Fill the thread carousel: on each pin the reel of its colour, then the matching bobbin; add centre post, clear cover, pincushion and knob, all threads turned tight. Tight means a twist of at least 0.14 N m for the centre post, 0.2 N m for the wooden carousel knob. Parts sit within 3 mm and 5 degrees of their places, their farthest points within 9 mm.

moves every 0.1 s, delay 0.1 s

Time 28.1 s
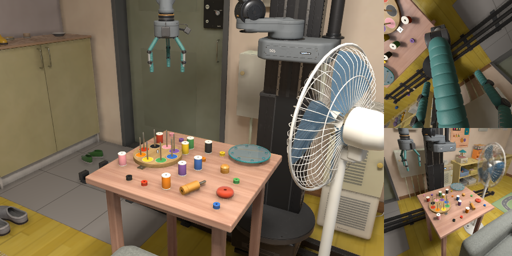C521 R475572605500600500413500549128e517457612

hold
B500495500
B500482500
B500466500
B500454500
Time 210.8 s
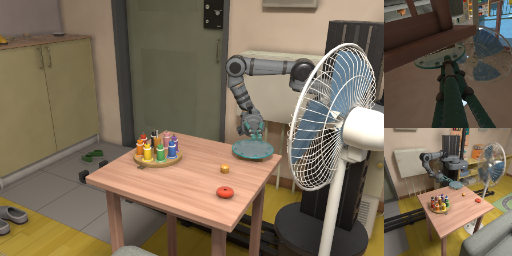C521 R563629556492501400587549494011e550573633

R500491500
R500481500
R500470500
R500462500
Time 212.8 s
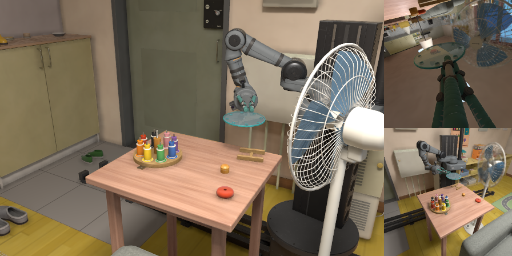C521 R552602562492500400587549493010e548544637

B512441500
B512438500
B512439500
B512443500
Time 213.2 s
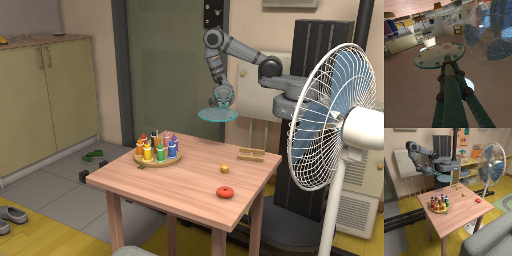C521 R529602575493500400587549493010e526544649

B510450500
B508458500
R502499500499500501500 B507468500
B504479500
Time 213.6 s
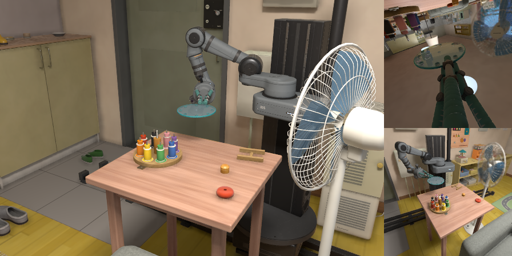C521 R510602585493500400587549494010e506544660

hold
hold
hold
hold
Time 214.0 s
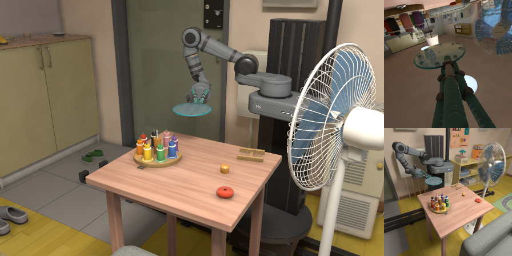C521 R507602587493500400587550493010e501545663

hold
hold
hold
R493500494
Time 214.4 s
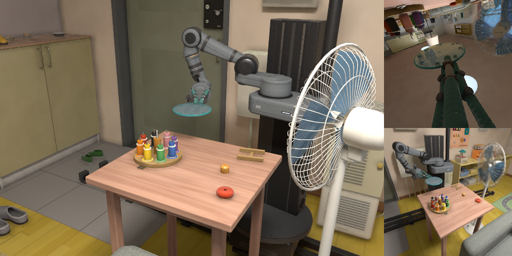C521 R507602587493500400587549493010e501545663

R485501487
R476502477500498500500
R469502472499498500500
R465503468499497501500
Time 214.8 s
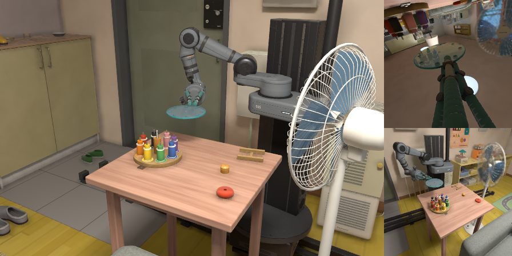C521 R499603579495500400587549496010e498544656

R464503468500496501500
R464503467500494500500
R464504467499493500500
R465506468499492500500
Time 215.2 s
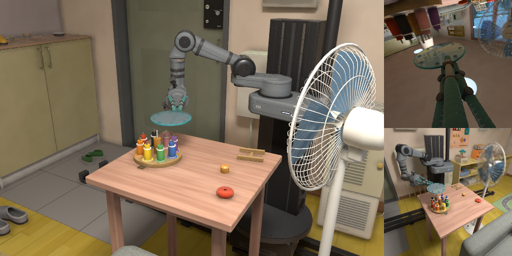C521 R484604565505499400587550504010e492546640

R467507470500491501500
R475508478500493501500
R484508486499496500500
R492504494499499500500
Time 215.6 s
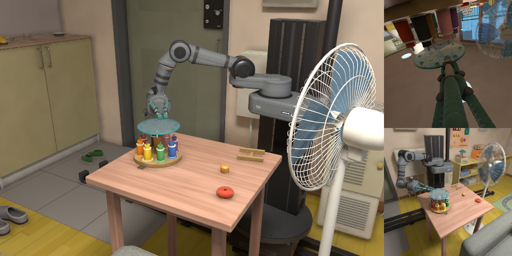C521 R472608554519499402585551516010e487556628

hold
R499500501
hold
hold
